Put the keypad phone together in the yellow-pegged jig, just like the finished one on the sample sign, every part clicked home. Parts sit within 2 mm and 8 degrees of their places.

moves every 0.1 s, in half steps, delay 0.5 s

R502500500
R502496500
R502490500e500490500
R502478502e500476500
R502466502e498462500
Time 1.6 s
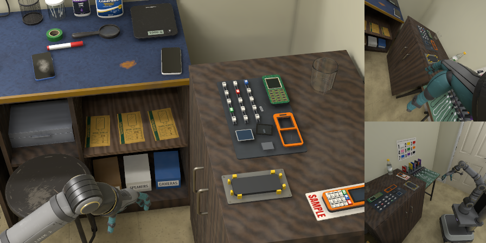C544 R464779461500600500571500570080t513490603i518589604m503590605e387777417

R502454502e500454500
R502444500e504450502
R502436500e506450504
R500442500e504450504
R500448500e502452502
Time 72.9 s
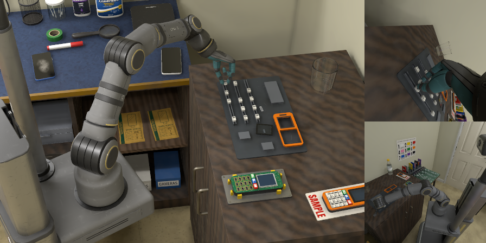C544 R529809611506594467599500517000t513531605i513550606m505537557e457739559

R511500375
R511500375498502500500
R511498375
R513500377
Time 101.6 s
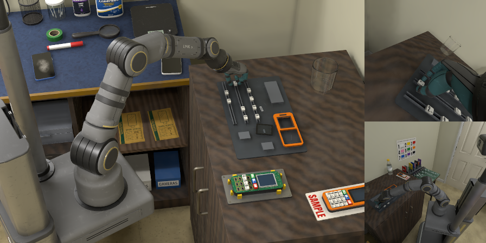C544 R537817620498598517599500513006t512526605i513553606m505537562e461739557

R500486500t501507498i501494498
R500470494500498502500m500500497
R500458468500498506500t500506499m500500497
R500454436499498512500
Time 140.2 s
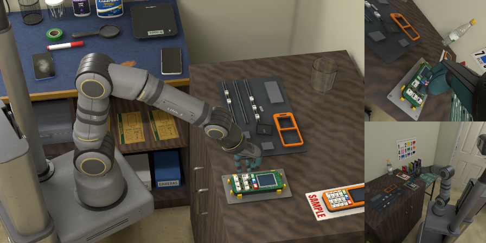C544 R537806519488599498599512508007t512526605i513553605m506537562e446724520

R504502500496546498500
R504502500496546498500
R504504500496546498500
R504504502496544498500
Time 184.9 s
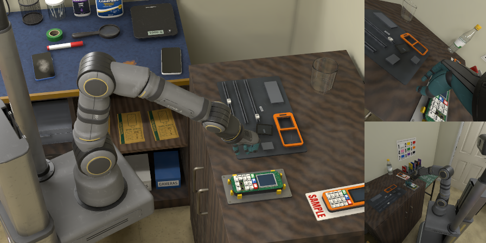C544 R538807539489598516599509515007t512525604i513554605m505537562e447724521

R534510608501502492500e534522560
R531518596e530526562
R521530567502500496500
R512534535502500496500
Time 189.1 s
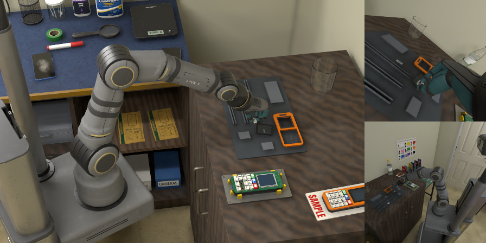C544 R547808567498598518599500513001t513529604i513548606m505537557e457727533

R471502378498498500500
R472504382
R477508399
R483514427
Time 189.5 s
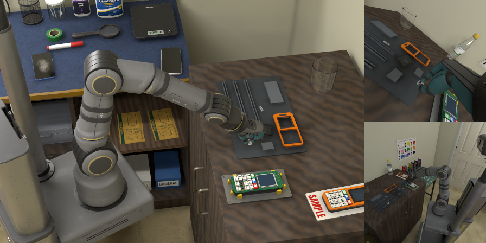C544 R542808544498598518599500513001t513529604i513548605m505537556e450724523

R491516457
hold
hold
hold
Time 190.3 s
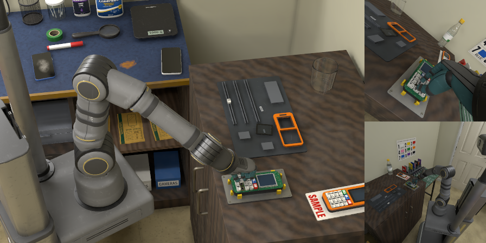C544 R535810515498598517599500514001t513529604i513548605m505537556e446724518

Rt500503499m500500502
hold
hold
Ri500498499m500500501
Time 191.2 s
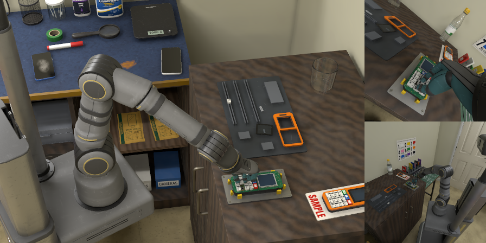C544 R535811514489598516599509510001t513528604i513548606m505537558e449724519

hold
hold
hold
R500500502
hold
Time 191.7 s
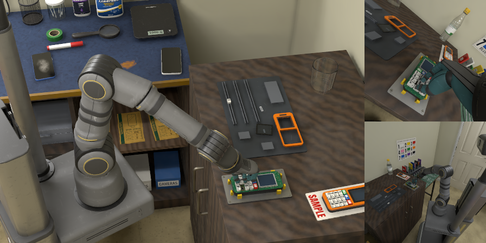C544 R535811514489598516599509510001t513529604i513549605m505537559e449724519

hold
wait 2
Rt500502500i500498500
Rt500501500i500499500
Rt500499500i500501500
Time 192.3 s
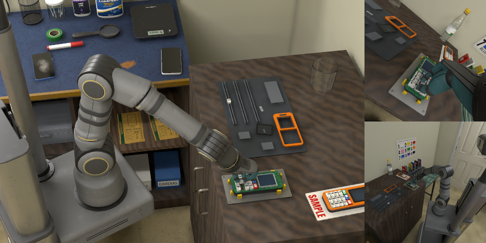C544 R535811515489598516599509510001t513529604i513549605m505537559e449724519

Rt500499500i500502500
Rt500498500i500503500
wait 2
Rt500501500
hold
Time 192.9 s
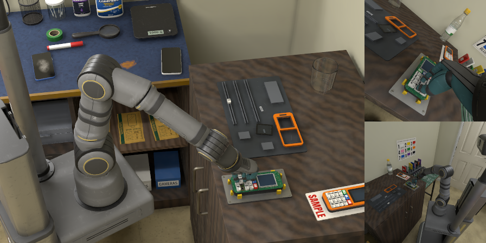C544 R535811515489598516599509510003t513527605i513549605m505537559e449724519

R502498500i499502500
R500494500500498502500
R490492497500494504500
R480494495500488506500t500499500i500501500m500500501
R482500495m500500502
R492506497
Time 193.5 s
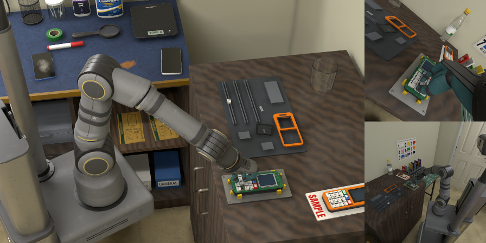C544 R535811515489598516599509510004t513527605i513551605m505537559e449724519

R500510498m500500502
R500510500
hold
hold
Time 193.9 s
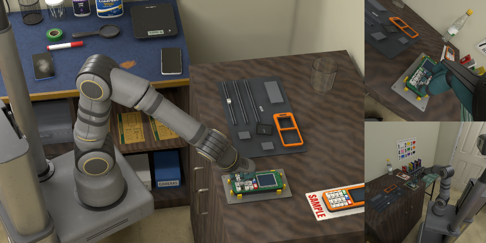C544 R532810514486598516598511514005t512527605i513552605m505537560e448724519

R501490512t500499500i499502500
R500478528
R500472564500500498500
R499480594i500501500
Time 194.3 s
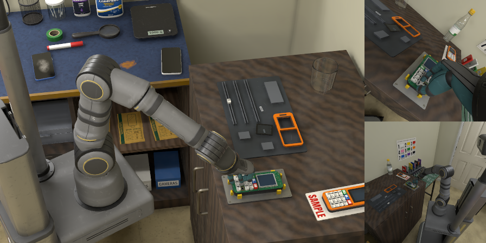C544 R532811514486598516598512515005t512526605i513552605m505537562e448724518

R500488618500500496500
R501494626502500494500
R499498630502500494500
R499500630502502494500
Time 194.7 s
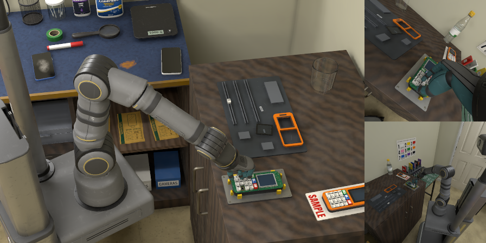C544 R532809517486598516598512515007t512526605i513553605m505537562e446724518

R499500630502502496500
R499500630502502496500
R499500630502500496500
R499498630502500494500
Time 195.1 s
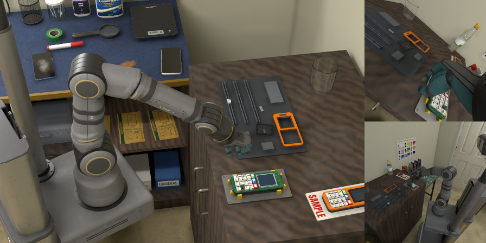C544 R531807541489598516598509515007t512526605i513554605m505537562e442723520

R499500630504502494500
R499502628504502494500
R499508622
R500516612502502496500
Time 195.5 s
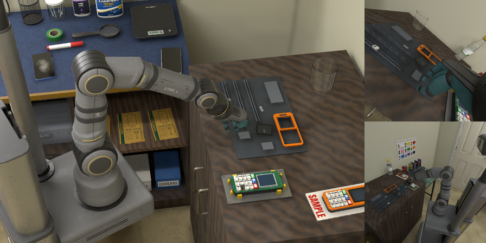C544 R531807561491598516599506514007t512525605i513554605m505537562e444724522

R500530580502502496500
R501536544
R501528514
R500514502
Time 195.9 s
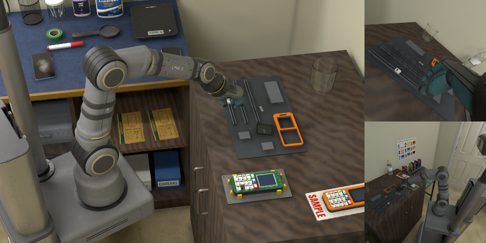C544 R531807585495598517599503514007t512525605i513554605m505537562e450725529

hold
hold
hold
hold
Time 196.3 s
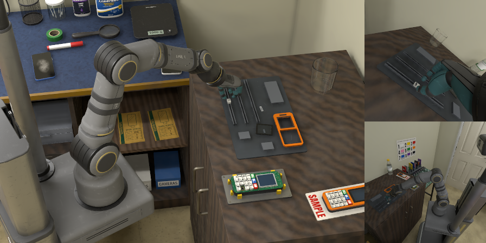C544 R531813599497598517599501513007t512525605i513554605m505537562e457728538

hold
R502498498
hold
R502498498
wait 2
R502508500
R502514502500498498500
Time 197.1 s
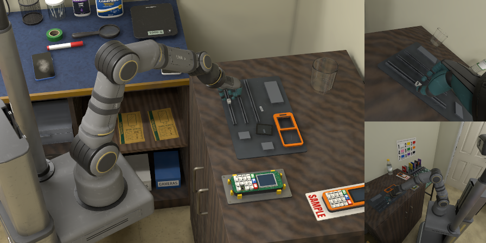C544 R531813599497598517599501513007t512525605i513554605m505537562e457728538

R502518502
R500514502
hold
R500504500
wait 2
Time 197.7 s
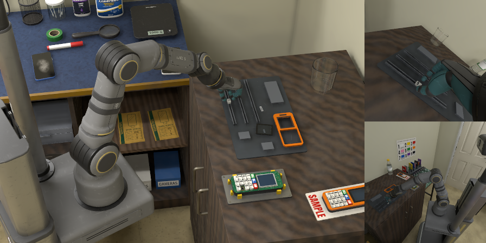C544 R531814599497598517599500514007t512525605i513554605m505537562e457729539

hold
Rt500505500i500496500
hold
Rt500505500i500496500
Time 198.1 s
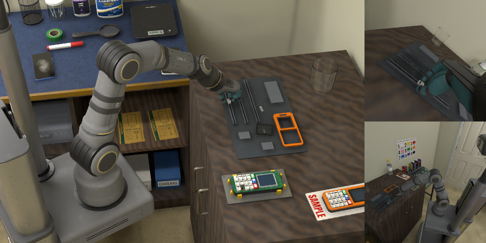C544 R531816599498598517599500514007t512525605i513554605m505537562e457729539

Rt500505500i500495500
Rt500501500i500499500
Rt501505498i501495498m500500499
R502492500m500500497
R502478500t501507498i501494498
R503464484m500500497
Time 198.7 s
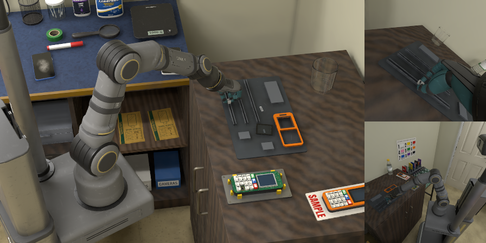C544 R531816599498598517599500514002t512529605i513551605m505537562e457729540

R503456456m500500497
R504460419
R505474395
R506488381
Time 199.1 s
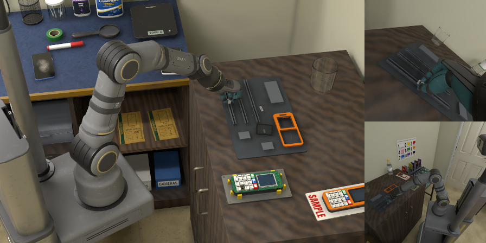C544 R531816599498598517599500514000t513530604i513550605m505537561e457729539

R507496377
R507498375
R507500375
R507500375498500502500
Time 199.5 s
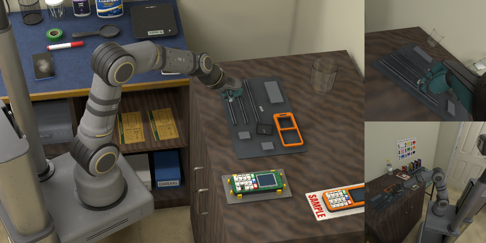C544 R531809592498598518599499514000t513531605i513550605m506537557e454727533

R509500375
R509500375
R507500377
R507500377
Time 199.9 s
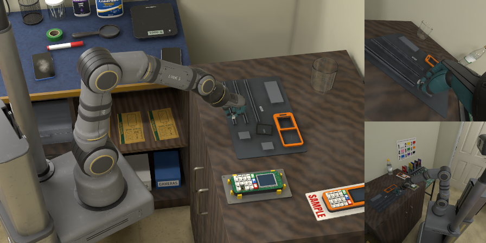C544 R532808571498598518599499514000t513531605i513550605m506537557e447724525

R507500377
R507502377
R508504383
R507508401
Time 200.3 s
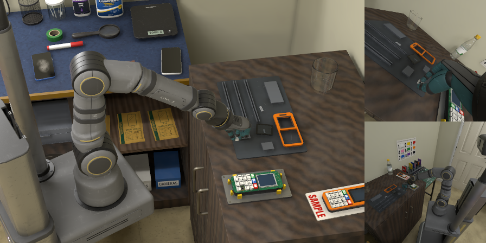C544 R534808548497598517599500514000t513531605i513550605m506537557e442723521

R505514429
R503516458
hold
hold
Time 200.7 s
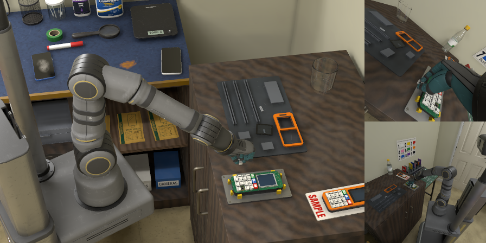C544 R535808523497598518599500514000t513531605i513550605m506537557e444724518

hold
hold
hold
hold
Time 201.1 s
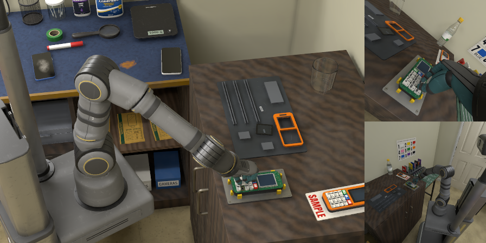C544 R535810511497598517599500514000t513531605i513550605m506537557e448724518

R500500502
hold
hold
R502500502
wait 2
R500502498500502500500t500505499i501495499
R500502496500504500500t500504499
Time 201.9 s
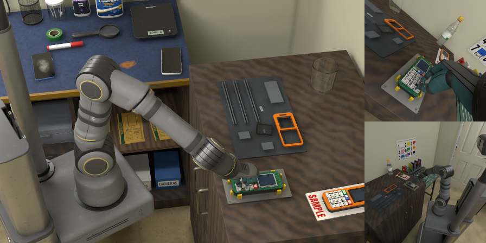C544 R535810511497599517599500514000t513531605i513550605m506537557e448724518

R500504496i501496499m500500501
R502504498500504500500t500504499i500496499
R502502500500502500500
Rt500503499m500500501
R500500502
hold
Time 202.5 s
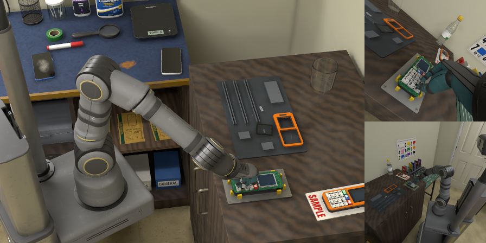C544 R535811510498598517599500512000t513531605i514550606m506537557e448724518

Rm500500501
hold
Ri500497499
Rt500503499i500498499
Rt500501500i500499500
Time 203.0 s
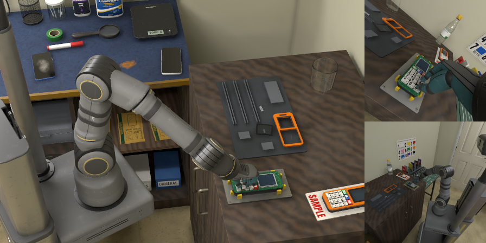C544 R535811510498598517599500511000t512530605i513550606m506537558e448724518

Rt500499500i500501500
Rt500498500i500501500
Rt500498500i500502500
Rt500497500i500503500
Rt500497500
Ri500501500m500500501
Rm500500502
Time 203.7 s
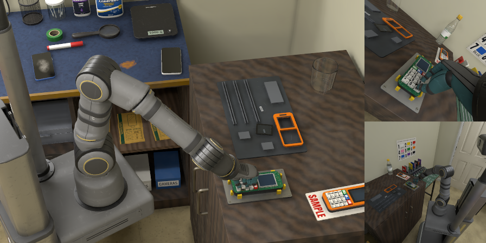C544 R535811510498598517599500512002t512529605i513551606m506537559e448724518

R502496500t501500500i500499500
R500494500500498502500
R492494499499494512500m500500501
R484496495498492522500
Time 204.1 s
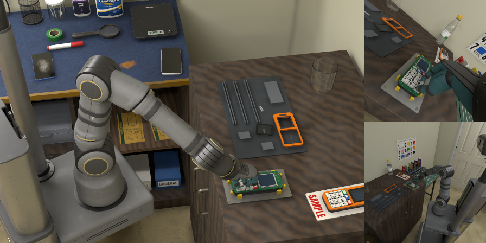C544 R535811510498598517599500512006t512526605i513553606m506537559e448724518

R486500495498494522500
R492506497m500500501
R498510500
R500510502
hold
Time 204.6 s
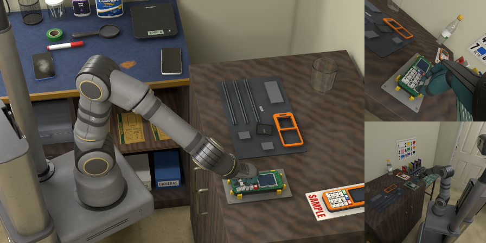C544 R534810510494598517599504514006t513526605i513552606m506537561e448724518

hold
hold
R505490508t500496500i499506500
R513478519498500500500t500490500i499514500
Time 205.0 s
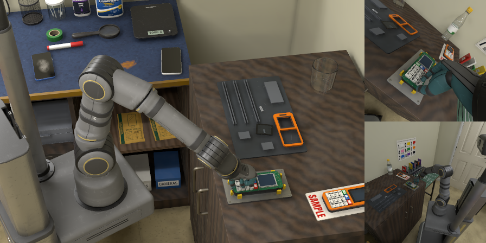C544 R532811509486598516598512515006t513526605i513552606m506537562e450724518

R535472544496500496500t500485500i500519499
R553478566494500494500t500482500i500518500
R566490586494500494500t500485500i500512500
R571494593493500492500
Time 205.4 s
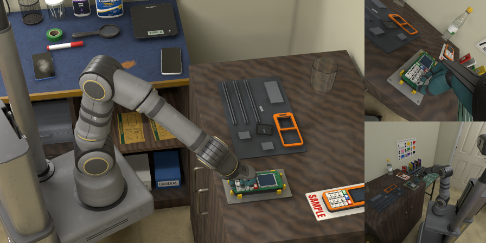C544 R533811509486598516598512515006t513526605i513552605m506537562e450724518

R573498595493500492500
R573498595491500491500
R575500595491502493500
R575500597491502491500
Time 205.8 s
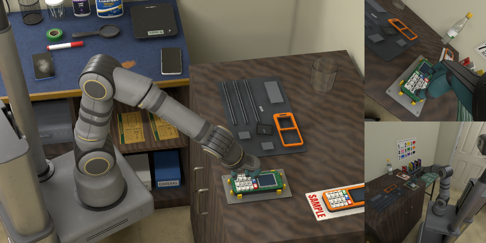C544 R537807516487598514598511515028t513513605i513569605m506537562e450724520

R575500597493500490500
R573502595493500490500
R568506589493500492500
R562512580493502492500
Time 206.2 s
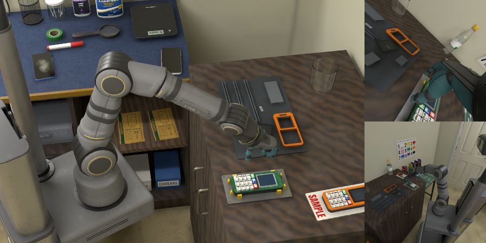C544 R551807533491599509599507515040t513503605i512575605m506537562e458727525

R546520559496500494500
R528528532496500494500
R511522513
hold
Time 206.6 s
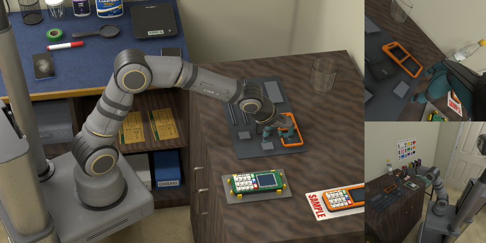C544 R566807552496600503599503514040t513503605i512575605m506537562e470734537

hold
hold
hold
hold
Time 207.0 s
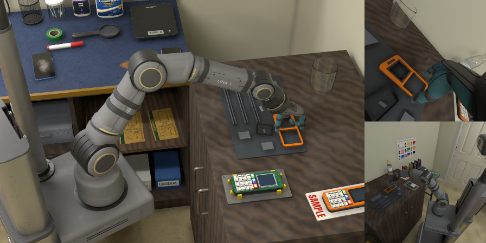C544 R573811562500600500599501514040t513503605i512575605m506537562e475740543

hold
R500498496
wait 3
R502500500
Rt500499499i501503500m499499503
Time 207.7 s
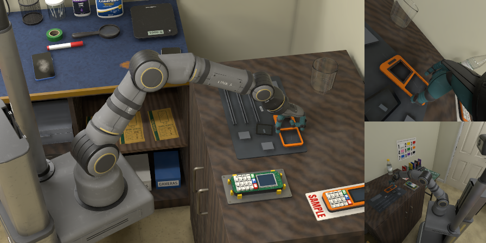C544 R573811562500600500599500514040t513503605i512575605m506537562e475740543

Rt500495500i502507500m499503519
Rt500490499i504511499m498522536
Rt500488499i504511499m498544538
Rm498545524
Rm501530508
Rm501517500
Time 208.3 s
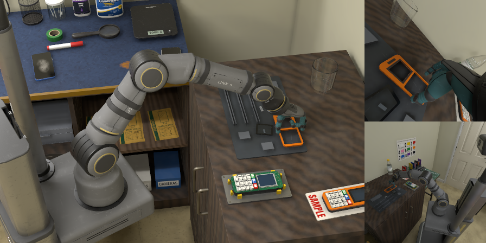C544 R574811562500600500599500514041t513503605i513576605m505537563e475740543

Ri501500500
hold
hold
hold
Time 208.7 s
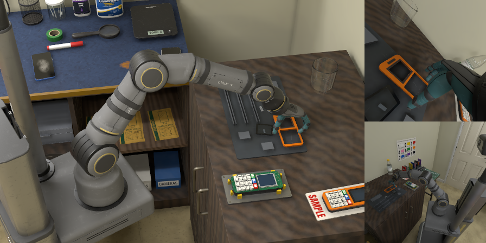C544 R574811562500600500599500514080t513491604i517589604m503578606e475740543

hold
hold
hold
hold
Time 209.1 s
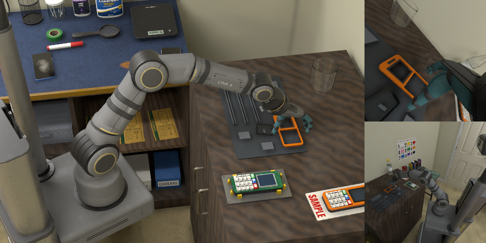C544 R574811562500600500599500514080t513490603i518589604m504589605e475740543

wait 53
R502512502t500507501i500493501m500496500
R504522502m500495500
R504530502t500505501m500495500
R502528500t500502500m500499500
R500520500m500497500
hold
hold
Rt500503500i500497500m500498500
Rt500506500i500495500m500495500
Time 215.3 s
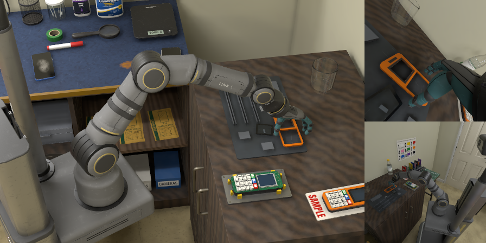C544 R574815562500600500599500514074t513496605i518582605m504584605e476741544

Ri500495500m500495500
Rt500505500i500495500m500495500
Rt500505500i500494500m500495500
Rt500505500i500494500m500495500
Rt499500500i500499500m500495500
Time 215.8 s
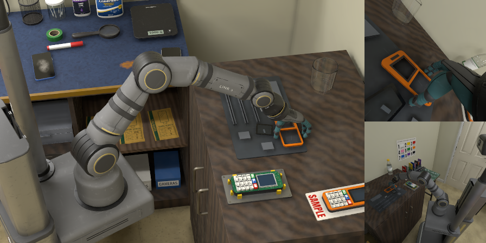C544 R574817563500600500599500513070t513498604i518580605m504581605e476741544

Rt500502500i500499500m499500500
Rt500508500i500496500m500499500
Rt501514500i500492500m500498500
R500496498t501516500i500490500m500496500
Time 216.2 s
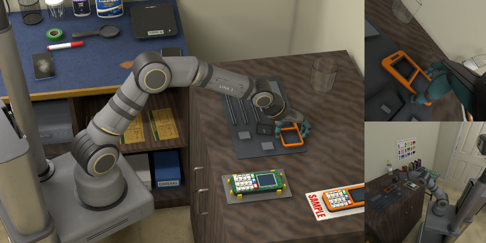C544 R574817563500600500599500514059t513504604i518575605m504576605e476741544

R500486498m500495499
R500472498500504502500i499489500m500494499
R495460492500516502500t500514499
R489454483500530500500
R478460471500538500500
R471470462500542500500
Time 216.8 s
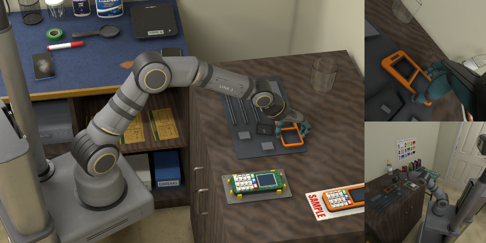C544 R574817563500600500599500514055t513506605i518574605m504574605e476741544

R467482454500544500500e460490527
R467488452500544500500e462492529
R465494452500542500500
R465496452498542500500
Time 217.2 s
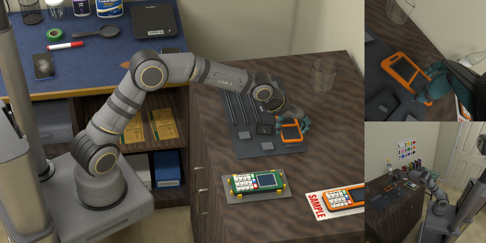C544 R573811561500600500600500505055t513505605i518573605m503574605e474740545

R464498450498542500500
R464500450498544500500
R466500450500544500500
R467500452500542502500
